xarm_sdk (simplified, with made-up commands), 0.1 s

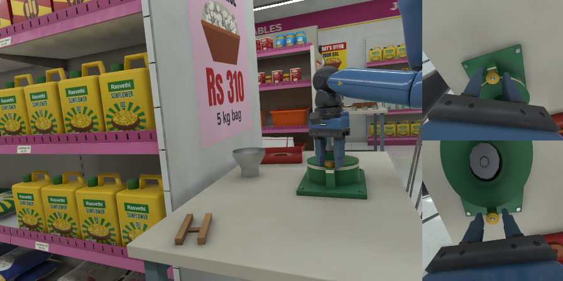R 304 -95 934, 0 0 -100, 100 9 0, 42. L 304 89 933, 0 0 -100, 89 -47 0, 43. Base. Camera 246 954 1140, 43 -89 -14, -90 -42 -9
right.set_servo_cartesian([304.3, -94.9, 933.8, 179.9, -0.1, 95.0])
right.set_gripper_position(377)
left.set_servo_cartesian([304.2, 89.3, 933.5, -179.9, -0.1, 62.3])
left.set_gripper_position(391)
base.move(0.0, 0.0, 0.0)

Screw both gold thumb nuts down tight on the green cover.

right.set_servo_cartesian([304.4, -95.0, 933.5, 179.9, -0.1, 94.9])
right.set_gripper_position(402)
left.set_servo_cartesian([304.4, 89.2, 933.5, -180.0, -0.1, 62.2])
left.set_gripper_position(539)
